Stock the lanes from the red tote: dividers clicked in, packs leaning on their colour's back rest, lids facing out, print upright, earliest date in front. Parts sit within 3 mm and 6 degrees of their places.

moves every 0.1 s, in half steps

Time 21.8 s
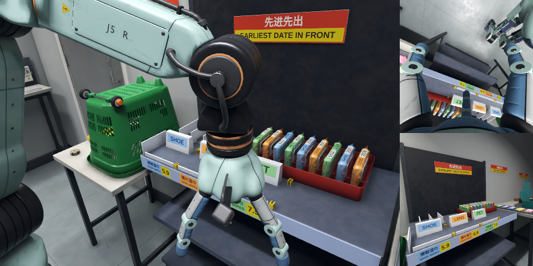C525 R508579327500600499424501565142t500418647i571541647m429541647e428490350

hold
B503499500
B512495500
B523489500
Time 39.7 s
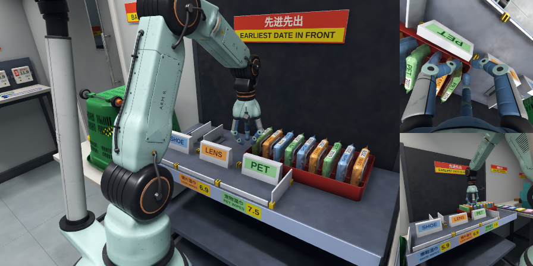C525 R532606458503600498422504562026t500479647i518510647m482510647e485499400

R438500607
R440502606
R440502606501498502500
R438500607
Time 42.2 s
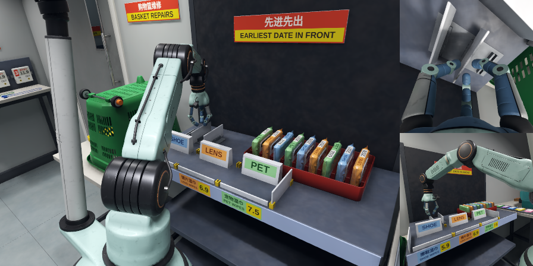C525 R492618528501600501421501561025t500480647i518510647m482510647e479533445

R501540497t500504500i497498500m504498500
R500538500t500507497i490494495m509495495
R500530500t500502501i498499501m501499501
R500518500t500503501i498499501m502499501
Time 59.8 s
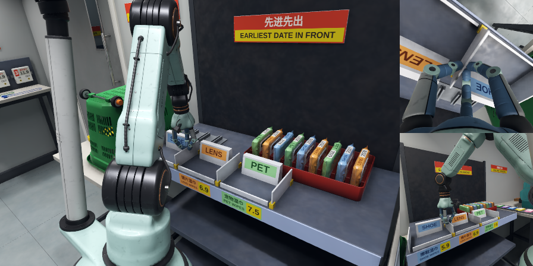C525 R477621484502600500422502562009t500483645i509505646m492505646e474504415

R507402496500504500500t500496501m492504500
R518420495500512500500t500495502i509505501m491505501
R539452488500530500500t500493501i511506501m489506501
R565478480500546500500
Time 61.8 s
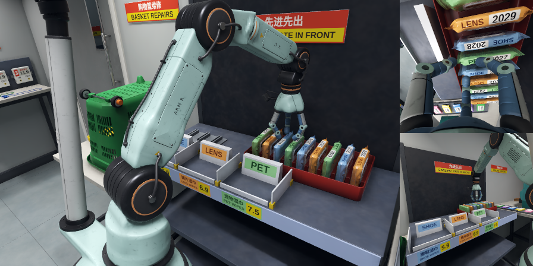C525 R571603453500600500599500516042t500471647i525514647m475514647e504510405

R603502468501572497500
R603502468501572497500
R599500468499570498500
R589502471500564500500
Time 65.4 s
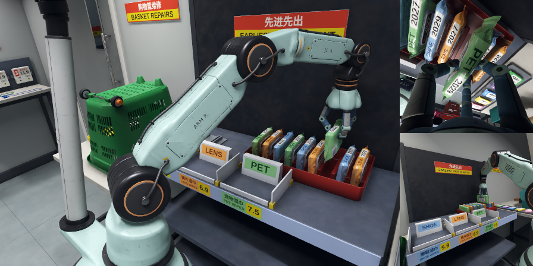C525 R605599442501600500579499438024t500478647i516510646m484510645e525527405

R460442497500474500500t500501500
R441464496500460500500
R427482497498450501500m499499500
R425494496498448501500
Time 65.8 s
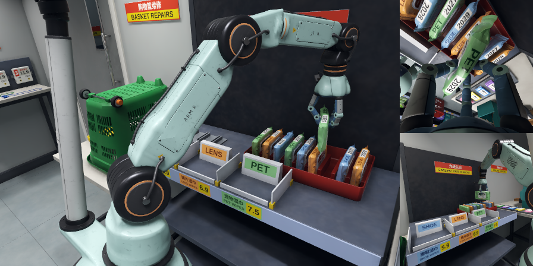C525 R593587441501600500593499464025t500477647i516510646m483511646e514515402

R425500496500448500500
R423500497500448500500
R423498497499446503500i501500500
R423498497499446503500
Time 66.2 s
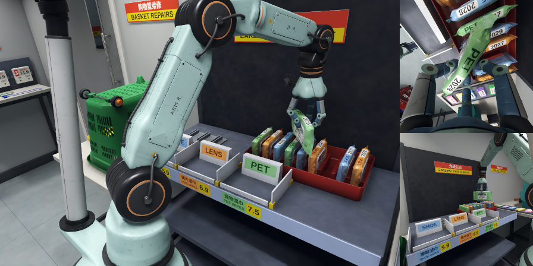C525 R576587441502600500600499503025t500477647i516510646m483511646e501505398

R425500496500448500500
R422500495500448500500
R423500497498448501500
R423500497499446503500
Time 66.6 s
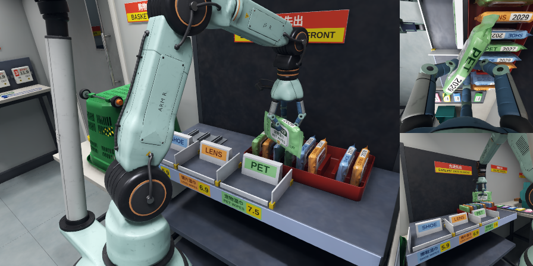C525 R559587440502600500591498542026t500477647i516511646m483511646e489498393

R425502496499448503500
R426514495500450500500
R432532496500454500500
R453558498499466503500
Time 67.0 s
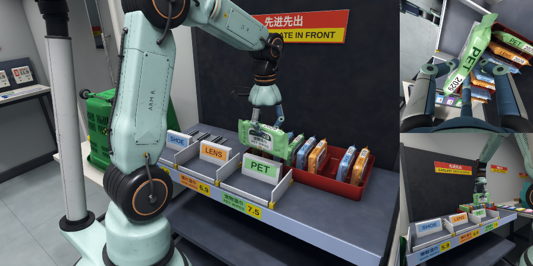C525 R543591439502600500568498573026t500477647i516511646m483511646e479494388

R477576499499482503500
R491574500
R497558499
R500536500500500500500
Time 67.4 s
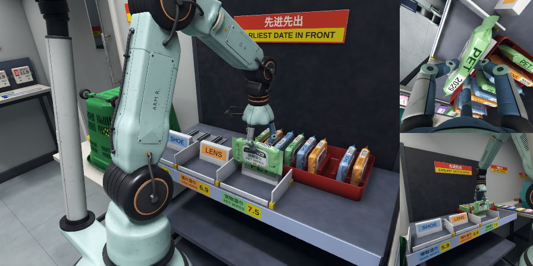C525 R540606439501600500562500578026t500477647i516511646m483511646e483496392

R500520500
R500510500
R500504500
hold
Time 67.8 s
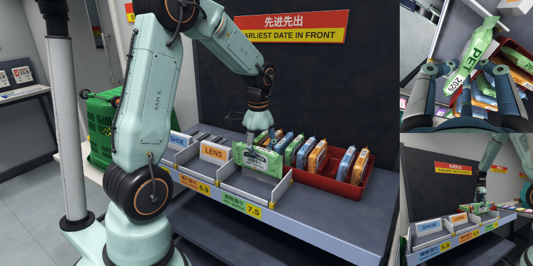C525 R540609439501600500562500578026t500477647i516511646m482511646e484497393

hold
hold
R500512500
R500528500496500502500
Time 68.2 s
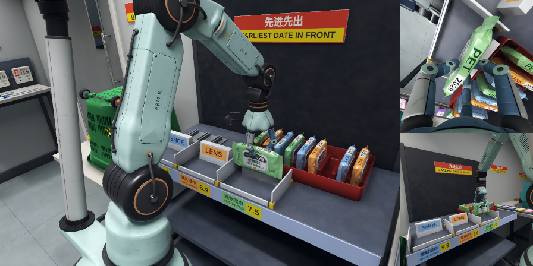C525 R540610439501600500562499578026t500477647i516511646m482511646e485497393

R500542500495502503500
R499548503494502501500
R502538504
R503526505
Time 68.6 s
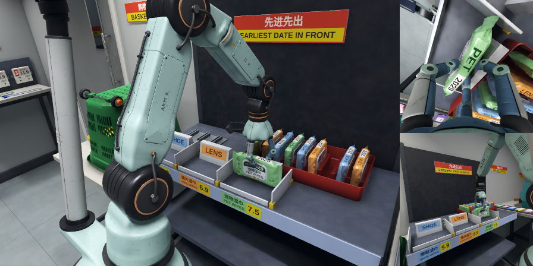C525 R540619439500600496563503578026t500477647i516511646m482511646e490500398

R502514504
R501508502m500499500
R499502498t500500499i503500500m498500500
R498500496t500495499i507503501m494503500
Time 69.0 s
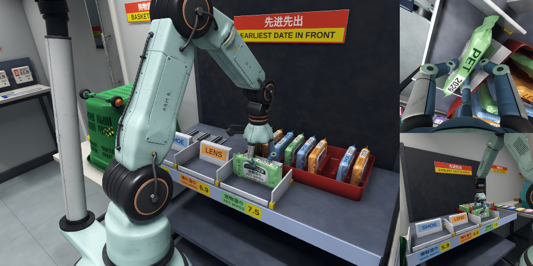C525 R540621440500600496563503578026t500477647i517510646m482511646e491501399

Rt500492499i510505501m491504500
R498498496t500493500i509505501m491504500
R495496496505500497500i508504500m495503500
R496494497512500493500i504503500
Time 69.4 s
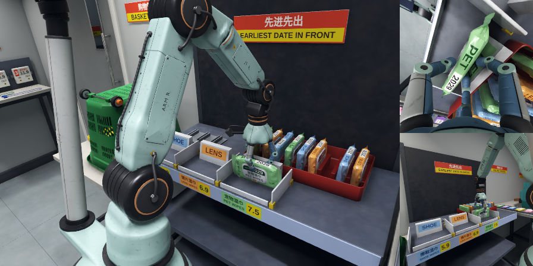C525 R539621439501600498563501578045t500469647i526515647m474515646e490500398

R499486498517498489500i501501500
R504478503521498484500i499500500
R506476506524500482500
R504476507524500482500
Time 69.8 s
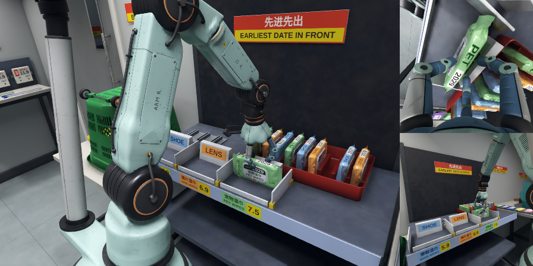C525 R540617440511598513561483577047t500469647i527516647m473516646e483496391

R505480509523500483500
R508486511521500484500
R512492514512500489500
R512498514504500495500
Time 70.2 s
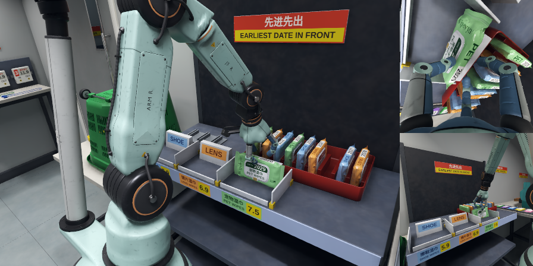C525 R542613443522594526558465574046t500469647i527516647m473516646e478494388

R508500510
hold
R498500496
R492500490
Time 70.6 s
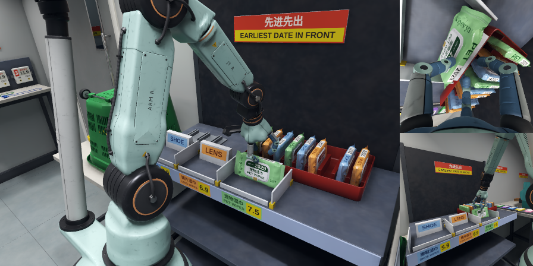C525 R543613444523594527558465574046t500469647i527516647m473516646e479494388

R492500490
R493500492
hold
R499500498
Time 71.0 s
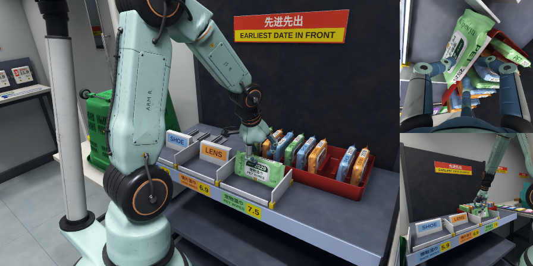C525 R542613442523594527558465573046t500469647i527516647m473516646e478494387

hold
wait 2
R500484500
R500466500500498500500
R502454508498490501500
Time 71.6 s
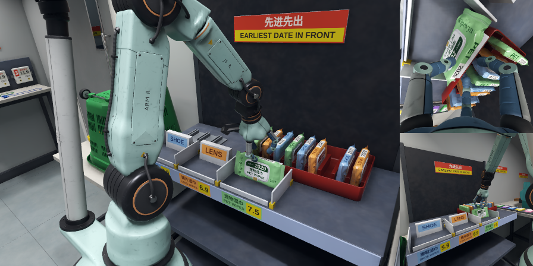C525 R542610442523594527558465574046t500469647i527516647m473516646e476493385

R505450518496480502500t500501500i499499500m500499500
R510466531493466504500t500506498i493496498m506496498
R514486542489454506500t500501500i499499500m500499500
R515498549489450506500t500507498i492495497m508495497
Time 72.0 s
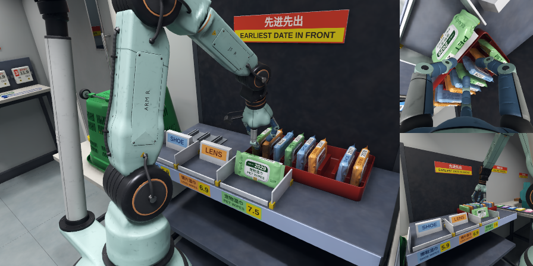C525 R543603448514596526539471587039t500472646i523514646m476514646e478494387

R516500550489448504500t500499501i502501501m499501501
R515500549489448501500
R514500550489446501500
R513500548488448500500
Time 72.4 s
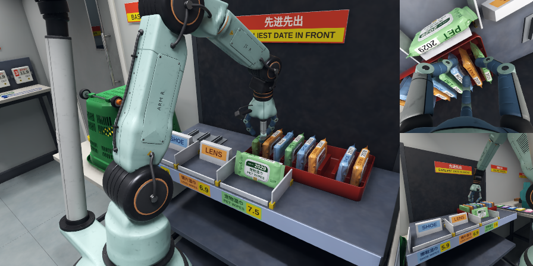C525 R546603459502598520503480598040t500472647i525514646m476514646e488499396

R515500549488448500500
R514500550489448497500
R514500550491448496500
R514500550491448496500
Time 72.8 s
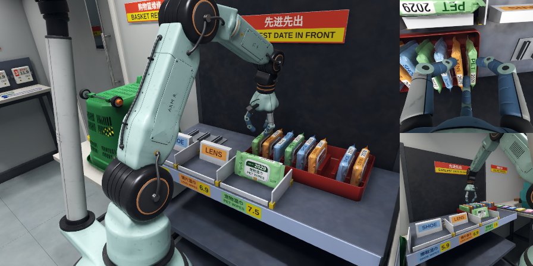C525 R549603469497599511464489592041t500471647i525514647m475514646e495505405

R513500548490450494500
R513502548491450491500
R512504546492450493500
R510510538493460495500
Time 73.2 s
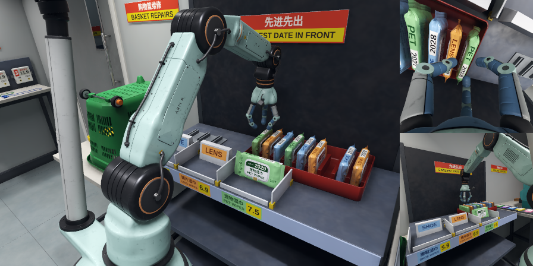C525 R552603479499600502431498572041t500471647i525514647m475514646e499513415

R507516530495470496500
R503518514498484496500
R500516504
R500510500
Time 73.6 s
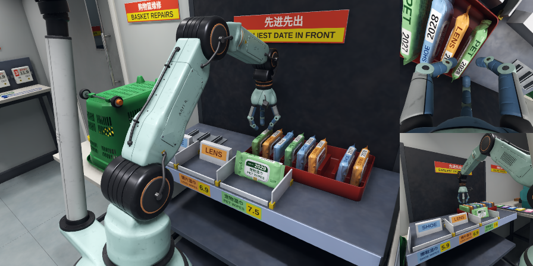C525 R553607483501600500421501562041t500471647i525514647m475514646e501516419

R500504500502500499500
R500502500
hold
hold
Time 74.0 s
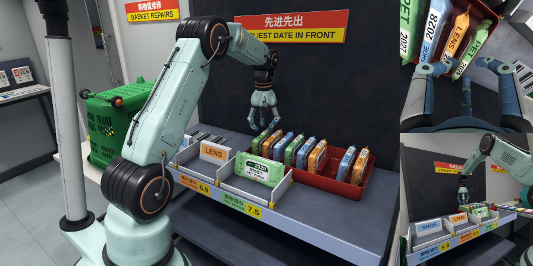C525 R553607483502600500421501561041t500471647i525514647m475514646e501516419

R496512500
R494526501
R494536501
R498542501
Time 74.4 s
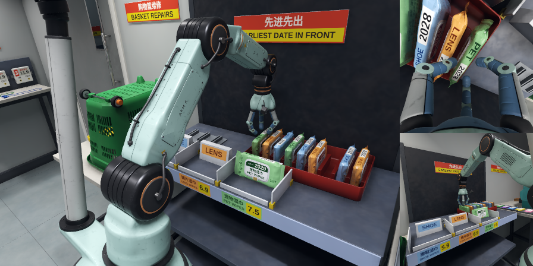C525 R552612483501600500421501562041t500471647i525514647m475514646e501517420

R500542500
R500540500
R500528500
R500518500t500504500i496498500m503498500
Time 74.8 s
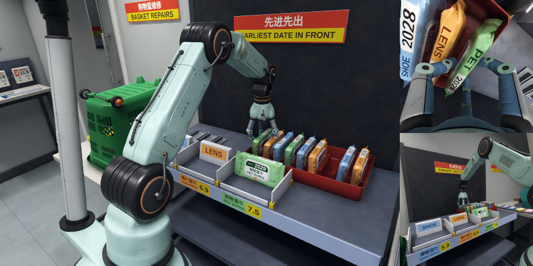C525 R552620484501600500421501561041t500471647i525514647m475514646e503520421

R500510500t500507498i492495497m508495497
Rt500504500i496498500m503498500
Rt500508497i491495496m509495496
Rt500513495i485491493m515491493
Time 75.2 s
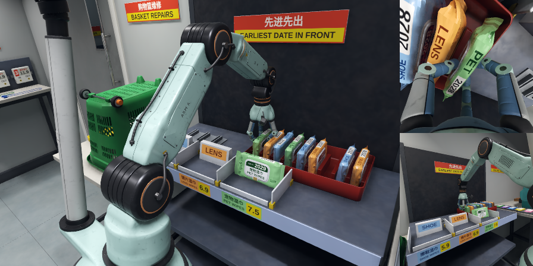C525 R552621484501600501421501561031t500476646i520512646m480512646e503520422

Rt500514494i484490492m517490492
Rt500508497i491494496m509494496
R500500500t500504499i498498500m502498500
R500498500t500500501i503501502m497501502
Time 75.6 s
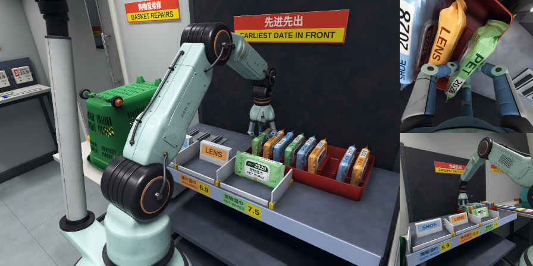C525 R552621484501600501421501561013t500482644i511507642m489507642e503520422

R500484500t500500501i504501503m496501503
R500464500i503501502
R500432500t500501500i502500501m497500501
R500404500i502500501
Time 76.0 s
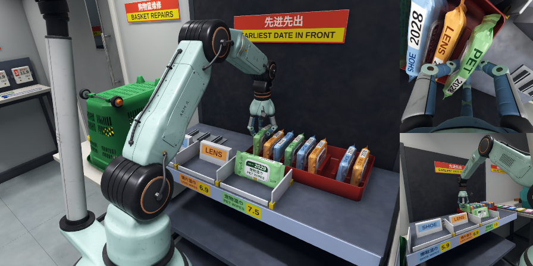C525 R552616483501600500421501562021t500479646i515510645m486510645e501517420

R499392498
R498394496500502500500m498499501
R495416482498516501500
R489442467498530501500i502499500
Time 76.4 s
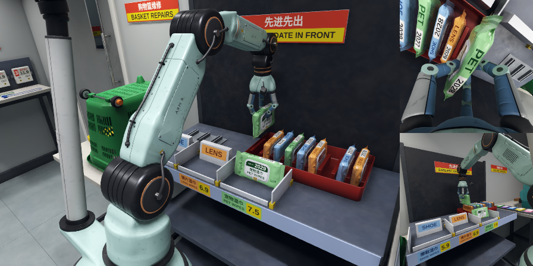C525 R552592482502600500424501565024t500479646i516511646m483511646e498512415

R484466454500542500500t500501500m499499500
R482482446500548500500
R482494442500552500500
R483498443501554502500
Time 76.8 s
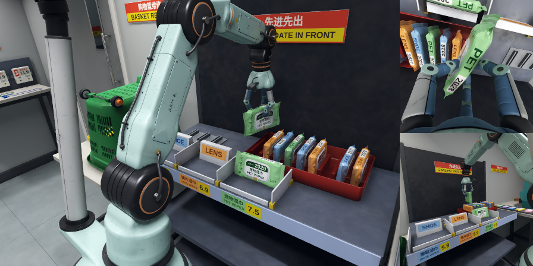C525 R548587471502600501451501587025t500478647i517511646m483511646e492504406

R480500443499554503500i501500500
R480500443498552501500
R480500443500552500500
R483500443500552500500
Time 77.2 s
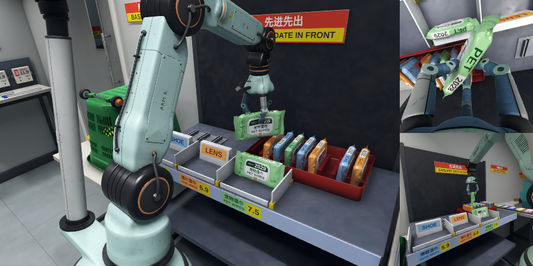C525 R544587458502600501490499599026t500478647i517511646m483511646e486498397

R482500442498552501500
R480500443498552501500
R480500443500554500500
R482502442500552500500
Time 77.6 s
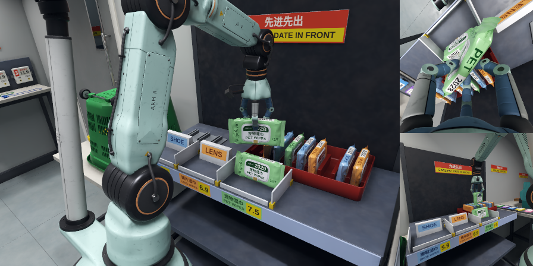C525 R539587446502600501529499596026t500478647i518511646m483511646e479494389

R483516443498552501500
R483532448498548501500
R488556466500534500500
R494576481500520500500
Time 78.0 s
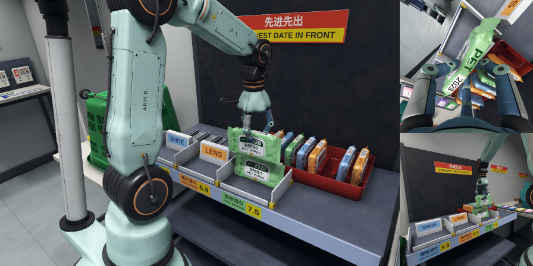C525 R536594435502600500559499580026t500478647i518511646m483511646e475493385

R498574492
R499558498
R500536500
R500520500
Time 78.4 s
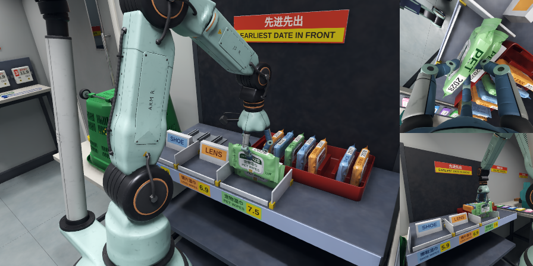C525 R535608434501600500562499578026t500478647i518511646m483511646e479494389

R500508500
R500504500
R500502500
hold
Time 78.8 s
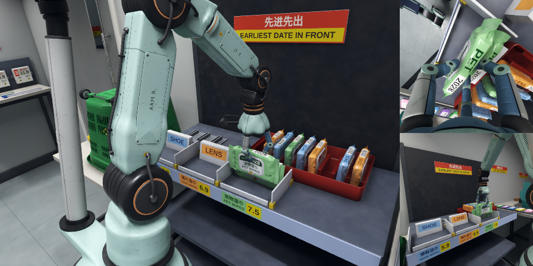C525 R535609434502600500562499578026t500478647i518511646m483511646e480495389

hold
hold
R498512501
R497528499502498499500
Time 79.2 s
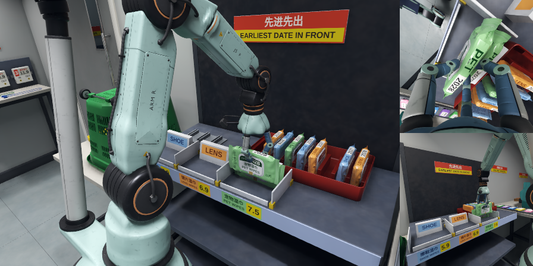C525 R535610434502600500562499578026t500478647i518511646m483511646e481495390

R497540499
R498546501502498499500
R502538504
R503526505
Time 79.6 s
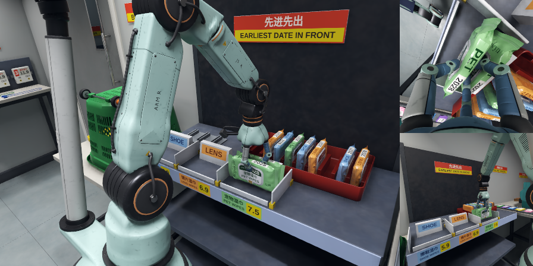C525 R535619434502600501561498579026t500478647i518511646m483511646e484497393

R502514504
R501508502
R499504498t500499499i502500500m497501500
R498500496t500495500i506503501m494503501
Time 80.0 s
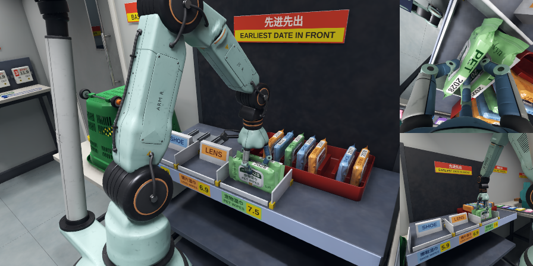C525 R535621435502600501561498579027t500478647i518511646m482511646e486498394

R498498496t500492500i509504501m491504501
R498498496t500492499i508504500m491504500
R498498496502500499500t500495500m494503500
R498494496505502497500t500498500i502501500m498502500
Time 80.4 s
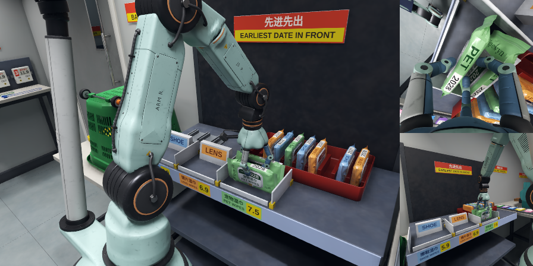C525 R535621434502600501561497579043t500470647i525515647m474514647e485497393

R500486500511502492500
R502478504516502487500
R504476507519502485500
R505476509523500483500
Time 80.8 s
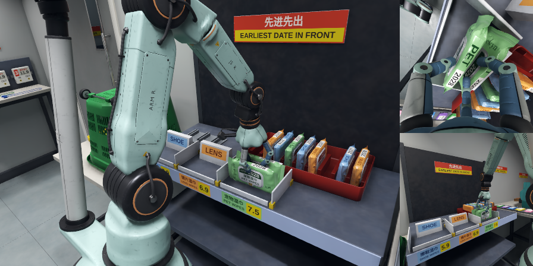C525 R535617435510599511561486578046t500469647i527516647m473516647e479494388

R507480508523500480500
R508486510521500484500
R511494512513500491500
R512498514
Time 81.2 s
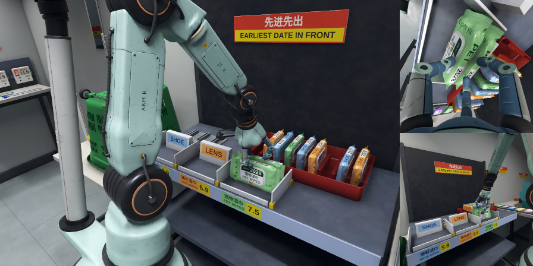C525 R538614437522594526558466574046t500469647i527516647m473516647e475493384

R508500511
hold
R495500496
R492500490
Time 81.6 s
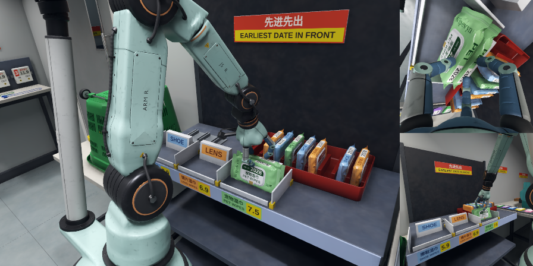C525 R538613438522594527558465573046t500469647i527516647m473516647e475493385

R492500490
R493500492
hold
hold
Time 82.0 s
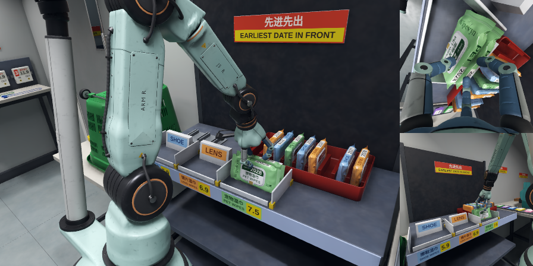C525 R537613437522594527558465573046t500469647i527516647m473516647e474492384

hold
hold
R500484500
R500466500500498500500
R507452505498492501500
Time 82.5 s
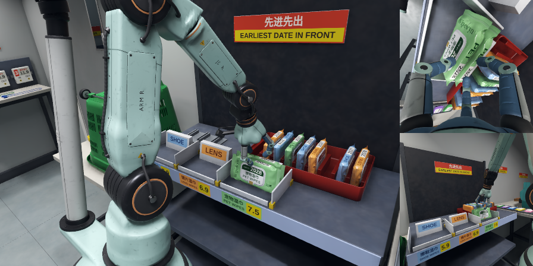C525 R537610437522594527558465574046t500469647i527516647m473516647e472492382

R519450510496482502500t500501500i499499500m501499500
R534466520493466504500t500505499i494496498m506496498
R545486528491454505500t500501500i499499500m501499500
R550498532489448504500t500506499i493496498m507496498
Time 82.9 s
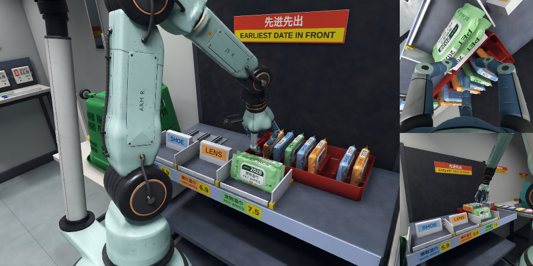C525 R543603441513596526540471587039t500472646i523513646m477514646e475493385

R550500532489448504500t500499501i502501501m498501501
R550500532489448501500t500499500
R550500532489448501500i503502501
R548500533488448500500t500499500
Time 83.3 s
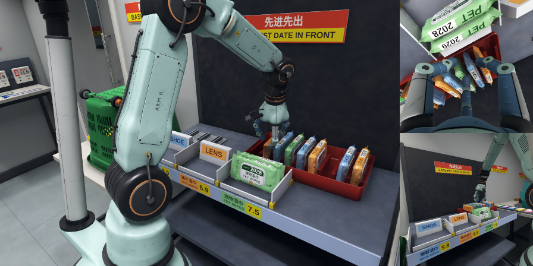C525 R554603447502598520503480598041t500471647i525514647m475514647e489498393

R548500533489448497500
R548500533489448497500
R547500531489448497500
R548502533490448494500
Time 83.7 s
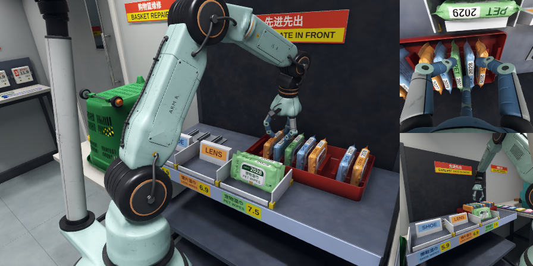C525 R564603454497599511464489593042t500471647i525514647m475515647e500506402

R548502533490448494500
R547500531490448494500
R544502531491450491500
R537510525493458492500
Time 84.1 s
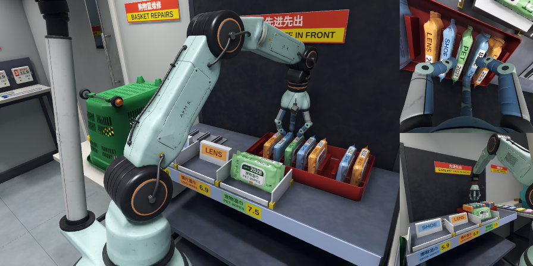C525 R575603461499600502431498572042t500471647i525514647m475515647e509515409

R527516520496470493500
R515518510498484496500
R504516503
R500510500
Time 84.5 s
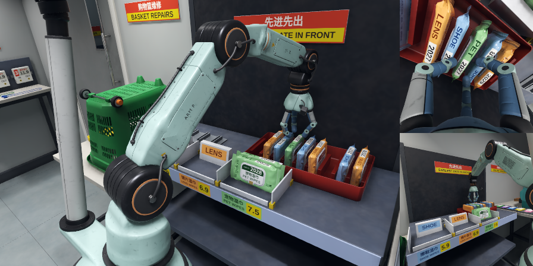C525 R579607463501600499421501561042t500471647i525514647m475515647e512519412

R500506500
hold
hold
hold
